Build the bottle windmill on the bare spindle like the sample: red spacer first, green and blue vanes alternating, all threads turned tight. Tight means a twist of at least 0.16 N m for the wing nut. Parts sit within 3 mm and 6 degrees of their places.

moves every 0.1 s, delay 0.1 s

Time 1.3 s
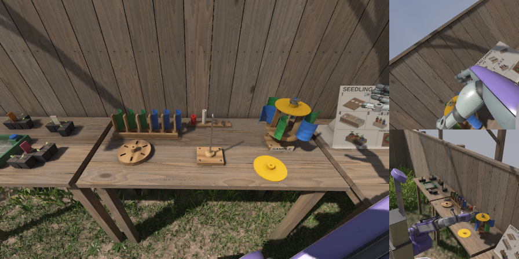C539 R619554352435515575574490566093t515490622i521603619m504605623r487605619l472601598e612567289

hold
R500498500
R500495500e501496500
R500491500e500491500
R499486501e499486501
R499482501e500482500
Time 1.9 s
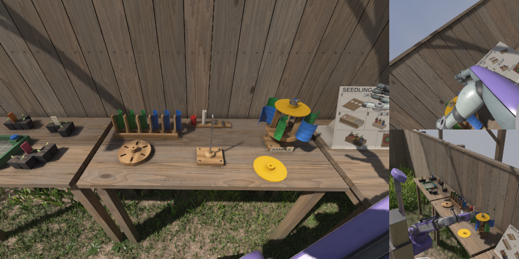C539 R619553352435515575574491566093t515490622i521603619m504605623r487605619l472601598e612566289

R499478500e500478500
R500474500e500474500
R500470500e501471500
R500469500e500470501
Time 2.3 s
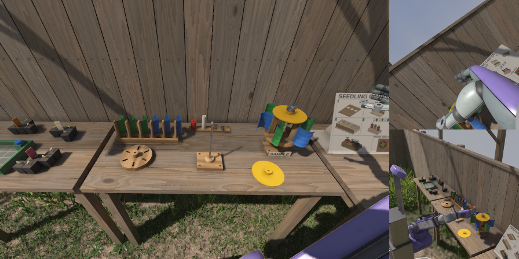C539 R621553352436515575574491566093t515490622i521603619m504605623r487605619l472601598e614566288

R499473500e500474500
R499476500e500477500
R499477501e500478500
R500480501e500480500
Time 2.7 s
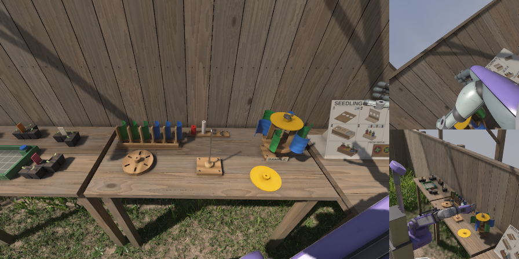C539 R619550353435515574574491567093t515490622i521603619m504605623r487605619l472601598e613562289

R500483500e500483500
R500482500e500482500
R499478500e500478500
R499476500e500476500
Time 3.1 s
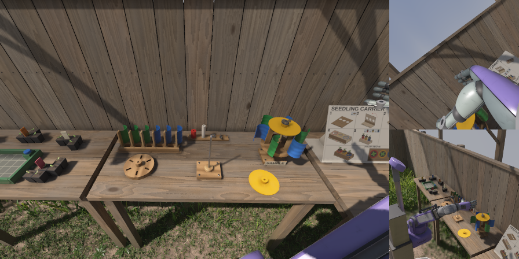C539 R623552351435515575574491566093t515490622i521603619m504605623r487605619l472601598e616565288

R499475500e500476500
R500477500e500477500
R500477501e500477500
R500478501e501479501
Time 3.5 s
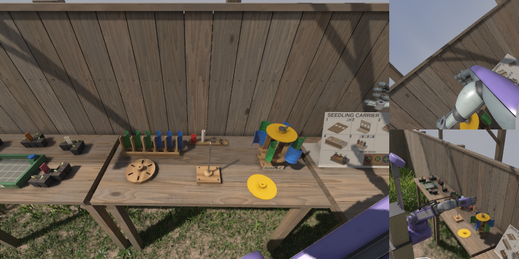C539 R622552351435515574574491567093t515490622i521603619m504605623r487605619l472601598e615565288

R499479500e500480500
R499480500e500481500
R500481500e500481500
R500480501e500480501
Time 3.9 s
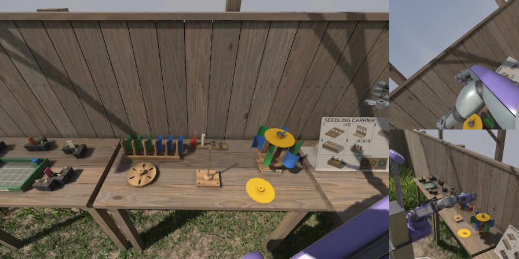C539 R618548352436515575575491566093t515490622i521603619m504605623r487605619l472601598e611561289

R500478500e500478500
R499477500e500477500
R499476500e500476500
R499476501e500476500
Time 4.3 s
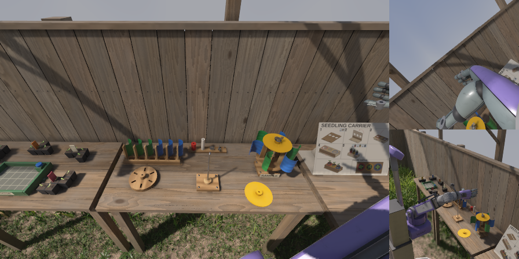C539 R621550354435515575574491566093t515490622i521603619m504605623r487605619l472601598e614563291

R500476501e500476500
R500479500e500479500
R500483500e500483500
R499488500e499487500
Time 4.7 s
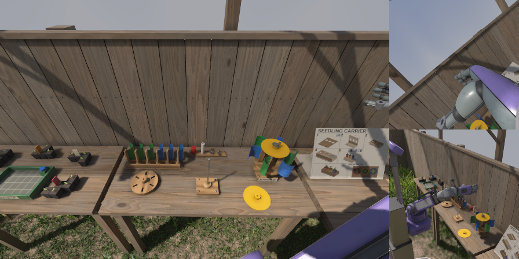C539 R622550352435515574574491567093t515490622i521603619m504605623r487605619l472601598e616563289

R499493500
hold
hold
hold
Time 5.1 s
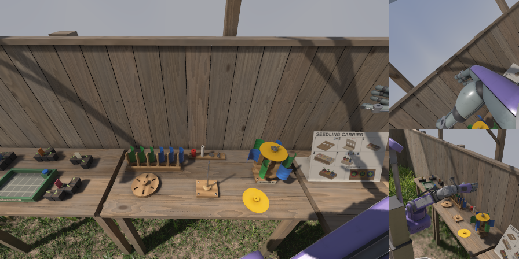C539 R621556352435515575574490566093t515490622i521603619m504605623r487605619l472601598e614569288

R500499501
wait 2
B498505499
B493513497
B487523494
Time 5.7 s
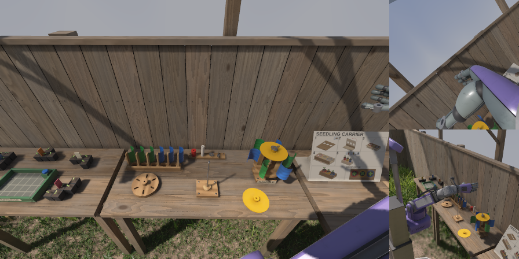C539 R621556351435515575574491566093t515490622i521603619m504605623r487605619l472602598e612569286

B482532492
B478540490
B476546488
B474550487
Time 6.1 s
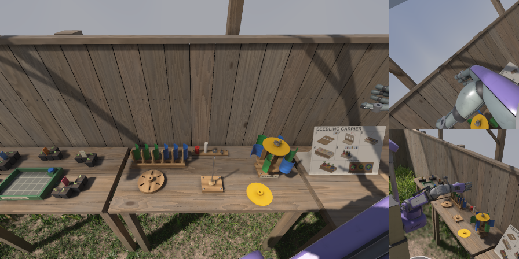C539 R618556346436515576575491565093t515490622i521603619m504605623r487605619l472602598e610568282

B472552487
B472552487
B474550487
B476546488
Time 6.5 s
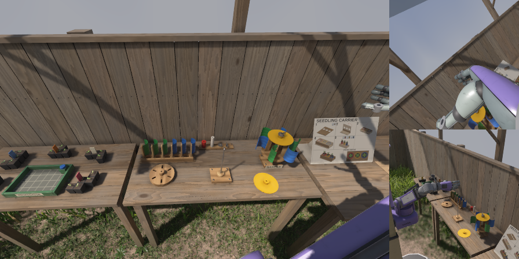C539 R617558349436515575575490566093t515490622i521603619m504605623r487605619l472602598e607571283

B478540490
B482532492
B487524494
B492515496
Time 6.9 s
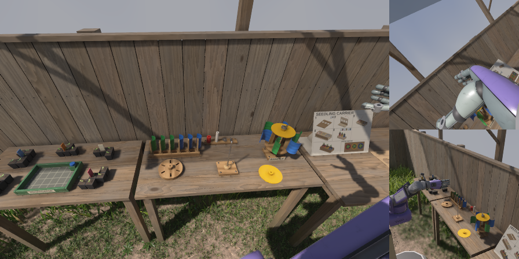C539 R620553351435515575574490566093t515490622i521603619m504605623r487605619l472602598e614566288

hold
hold
B500500500
Rm500498500
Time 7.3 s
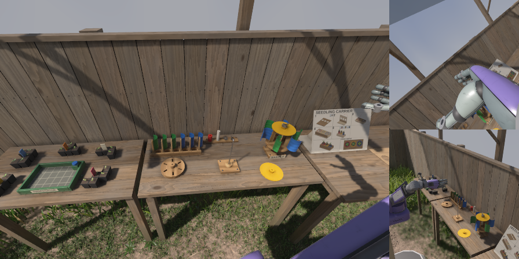C539 R622553352436515575574491566093t515490622i521603619m504605623r487605619l472602598e615566289

R498499499i498500500m500480500r500490503l500497501
Ri496500500m500457492r500466500l501481506
Ri495500499m502440473r502438482l505453501
Rm502453468r503440465l509438479
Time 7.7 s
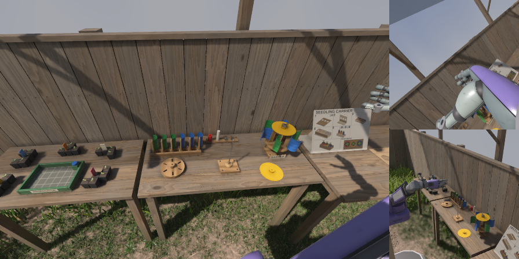C539 R621553352435515575574491566090t515490622i520603619m504586623r487594622l472597601e614566289

Rm502474476r504459459l509451471
Ri499500500r503484472l507475471
Rm501496492l503493485
Rt500501500r500499495l502498492
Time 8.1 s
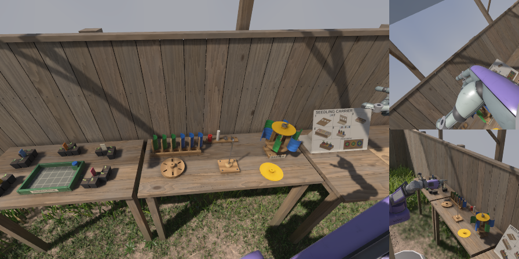C539 R621554352435515575574491566066t515490622i516603619m506539593r491532583l480535578e614566289

R495504507497500499500t500504500i500496501m500498495r500500498
R490509516493500498500t500508500i500493502
R483515528489501496500t500510500i500491503l501500500
R477520537485501494500t500511500i500493502
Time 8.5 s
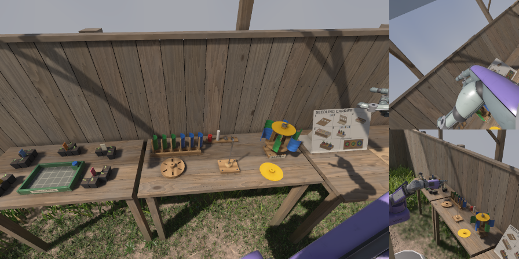C539 R619556356436521574574493567057t515496622i516599620m506537587r491532579l481532570e611565293

R473523543484501493500t500511500i500494502
R472524545484502493500t500512500i500493501
R472525545485502494500t500510500i499491501
R472526544486502494500t500507500i499490501
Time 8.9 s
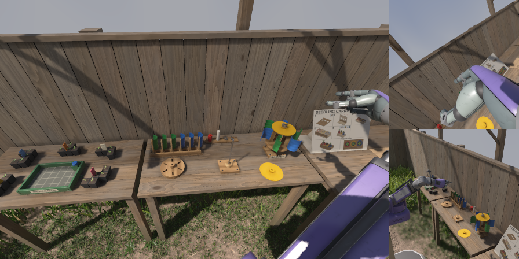C539 R610565371439539569575500566042t515507622i516591622m506536587r491532579l482532571e604564305

R472528543488503494500t500505500i500492501
R472529543489503494500t500504500i500493501
R472529542490503494500t500499500i500496500
R472531541491503495500t501504499i501487499m500499498r500499497l501500498
